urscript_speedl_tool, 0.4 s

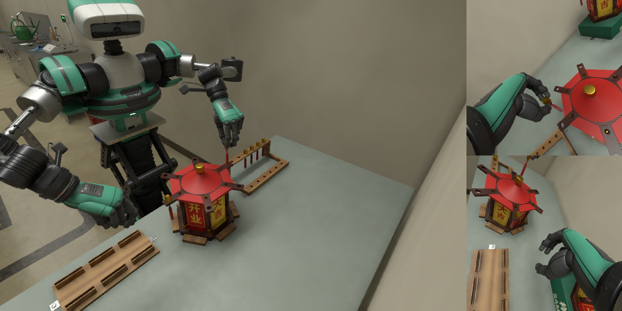R -280 451 401, 0 100 2, 97 -1 23, 28, tips 15 25 124, 24 68 125, 6 68 125, -10 40 66, -21 40 60. L -25 402 683, 3 100 -8, -54 8 84, 12, tips 16 -35 123, 24 -62 125, 6 -61 124, -10 -43 56, -22 -42 51. Base. Camera 689, 0 55 83, 100 1 0

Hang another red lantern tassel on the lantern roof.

speedl(in_tool([0.000, 0.000, 0.000, 0.00, 0.00, 0.00]), a=5) # right
rq_move(180) # right
set_thumb([0.000, 0.000, 0.000]) # right
set_index([0.000, 0.000, 0.000]) # right
set_middle([0.000, 0.000, 0.000]) # right
set_ring([0.000, 0.000, 0.000]) # right
set_little([0.000, 0.000, 0.000]) # right
speedl(in_tool([0.176, -0.164, 0.019, 0.08, 0.03, 0.00]), a=5) # left
rq_move(255) # left
set_thumb([0.000, 0.000, 0.000]) # left
set_index([0.000, 0.000, 0.000]) # left
set_middle([0.000, 0.000, 0.000]) # left
set_ring([0.000, 0.000, 0.000]) # left
set_little([0.000, 0.000, 0.000]) # left
set_base([0.000, 0.000, 0.000])
